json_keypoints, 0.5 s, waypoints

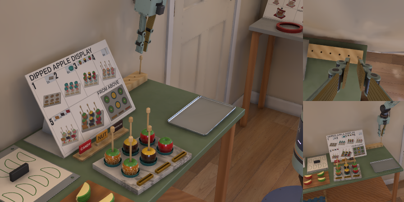R 825 -181 172, 16 -4 -99, -50 -87 -4, 22. Base. Camera 687 1727 918, 4 -88 -47, -100 -6 3
{"arm": {"points": [806.0, -175.7, 290.2, 835.7, -162.5, 172.8, 814.9, -198.8, 171.0]}, "base": [0.0, 0.0, 0.000]}

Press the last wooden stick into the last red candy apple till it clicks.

{"arm": {"points": [808.7, -194.9, 277.6, 839.0, -183.7, 160.1, 818.1, -220.0, 158.7]}, "base": [-0.1, 0.0, 0.000]}
